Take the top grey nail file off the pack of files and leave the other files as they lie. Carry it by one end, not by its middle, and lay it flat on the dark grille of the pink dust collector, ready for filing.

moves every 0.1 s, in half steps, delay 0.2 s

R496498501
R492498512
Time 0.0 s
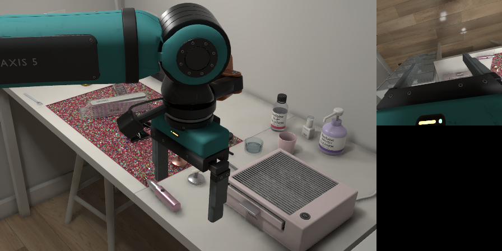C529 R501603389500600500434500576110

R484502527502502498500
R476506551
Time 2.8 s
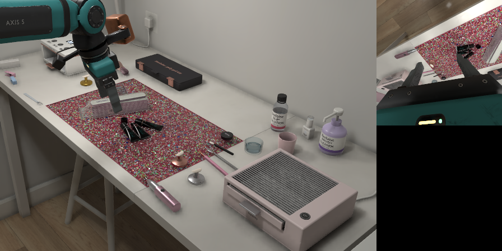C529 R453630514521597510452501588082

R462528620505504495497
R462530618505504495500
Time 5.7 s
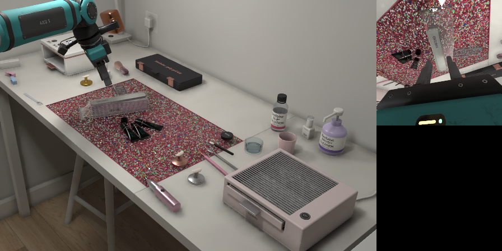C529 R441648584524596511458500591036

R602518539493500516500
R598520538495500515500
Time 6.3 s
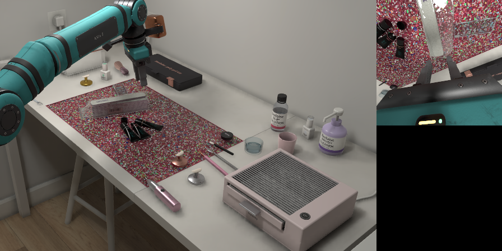C529 R467653594511599505458500591036

R519546505
R506538499
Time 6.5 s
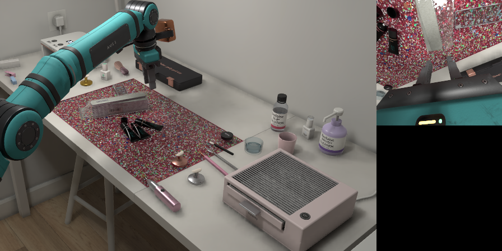C529 R472658597509600504458500591036

R499526496
R497510494
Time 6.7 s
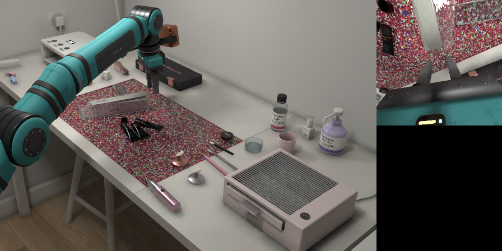C529 R474662598507600503458500591036

hold
hold
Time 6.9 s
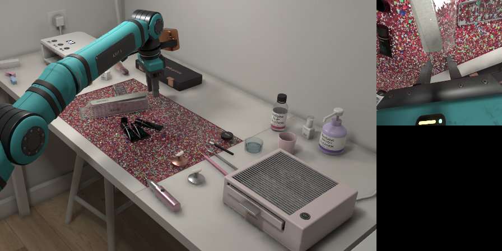C529 R474664597507600503458500591036

hold
hold
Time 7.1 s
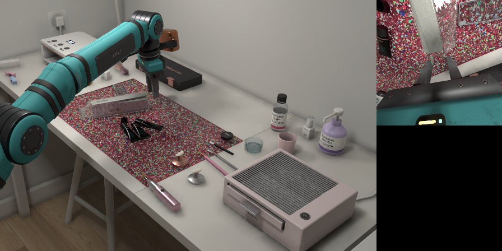C529 R474665597507600503458500591036

hold
hold
hold
R497496494
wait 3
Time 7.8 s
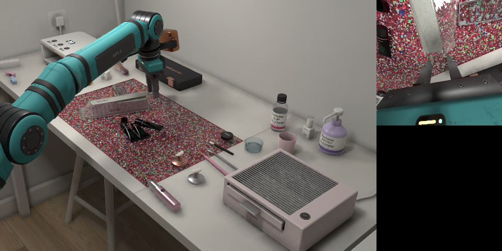C529 R474665597507600503458500591036

hold
R497498496499500504500
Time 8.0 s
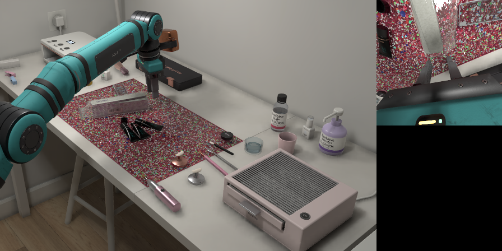C529 R474665597507600503458500591036

R495498495497500507500
R493500493495500509500
R489498494
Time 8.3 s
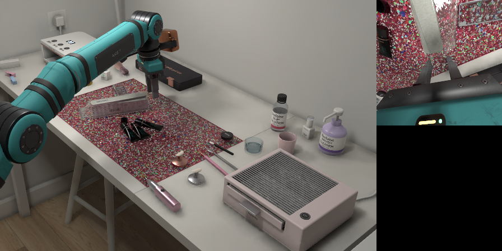C529 R473665597507600503458500591036

R486494492497500507500
R486492490
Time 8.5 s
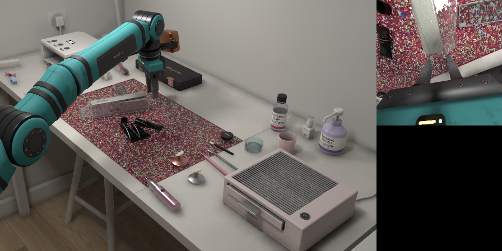C529 R473665597504600502458500591036

R486492490497500507500
R486492488
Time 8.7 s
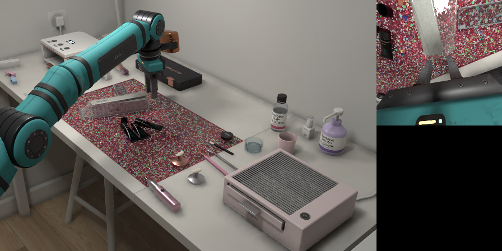C529 R472665597502600501458500591036

R486492490497500507500
R486492490
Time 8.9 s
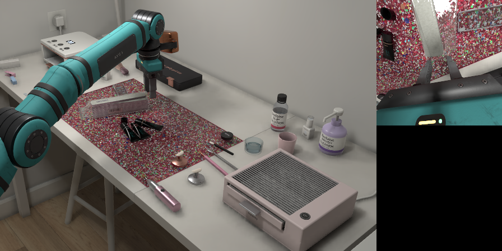C529 R471664596501600500458500591036

R486494490497500507500
R486496488497500507500
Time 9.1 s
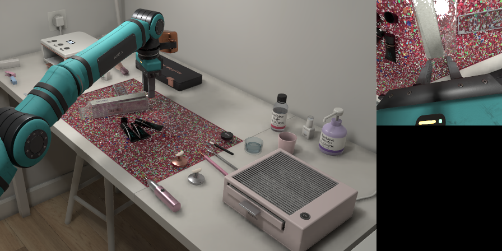C529 R470664596499600499458500591036

R486498488
R486498490
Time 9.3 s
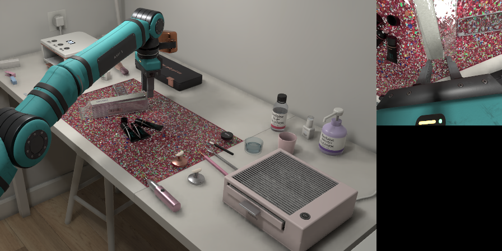C529 R469663595498600499458500591036

R486496492503500495500
R488494492506500489500
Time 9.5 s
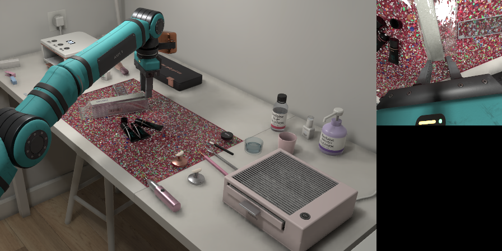C529 R468664595496600498458500591036

R493494493509500480500
R495492495512500474500
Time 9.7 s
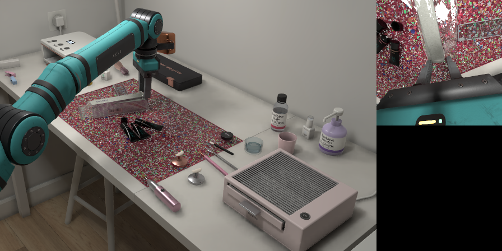C529 R466664594496600498458500591036

R497492496515500469500
R497492496517500469500
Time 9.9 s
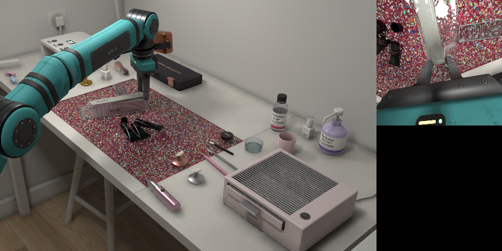C529 R466664594501600500458500591036

R499490496517500469500
R500492498515500469500
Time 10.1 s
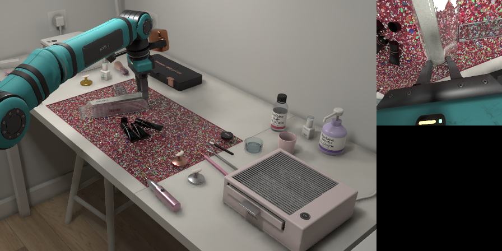C529 R466663594510599504459501591036

hold
R498494498504500489500
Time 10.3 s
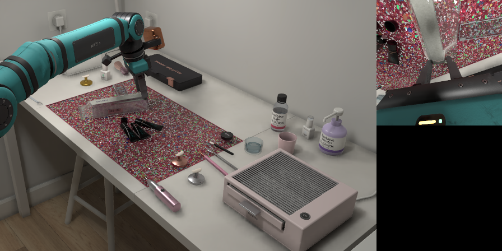C529 R465663594519598509459500591036

hold
R500496498
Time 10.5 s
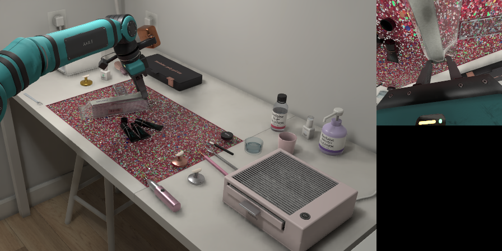C529 R465663594527596512459500591036

hold
hold
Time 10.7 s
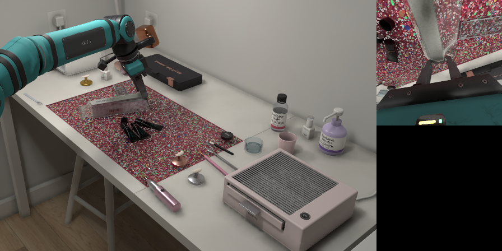C529 R466663594528595512459500591036

hold
hold
hold
R502498498
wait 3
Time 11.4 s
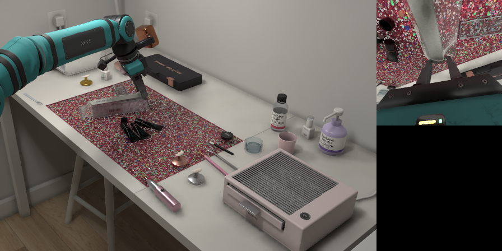C529 R466663594528595512459500591036

hold
R501494496502502500500
R501494496502504500494
hold
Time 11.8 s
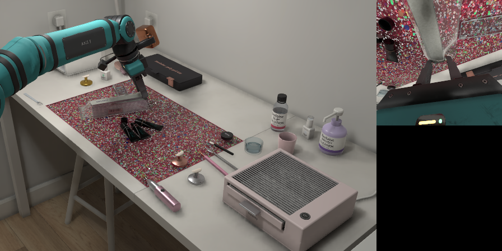C529 R466663594528595512459500591036

R499496496500502500494
hold
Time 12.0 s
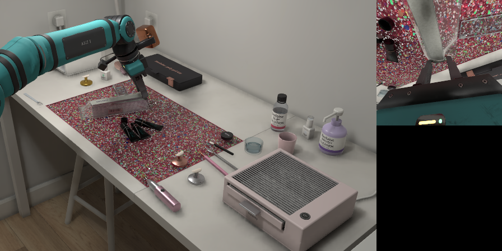C529 R466663594528595513460500591030

R500496498
R506494501
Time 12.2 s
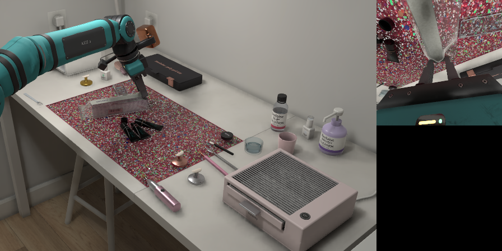C529 R466662593528595513460500592028

R515494505500500500494
R526494508
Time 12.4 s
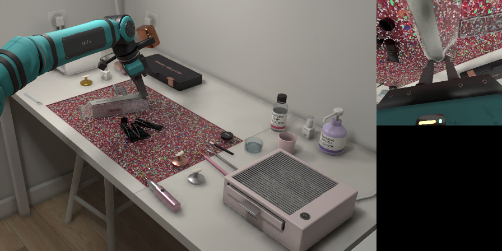C529 R466662593528595512460500592028

R532494511
R532496511
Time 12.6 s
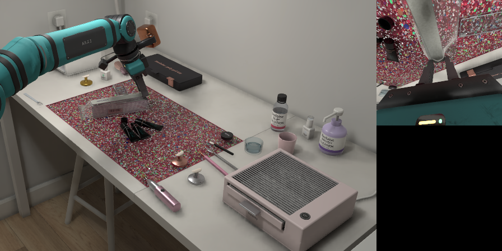C529 R467662594528595512460500592028

R528494509
R519496505
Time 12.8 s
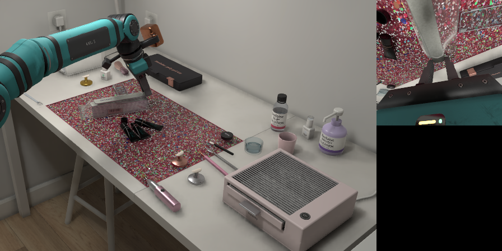C529 R470662595528595512460500592028

hold
hold
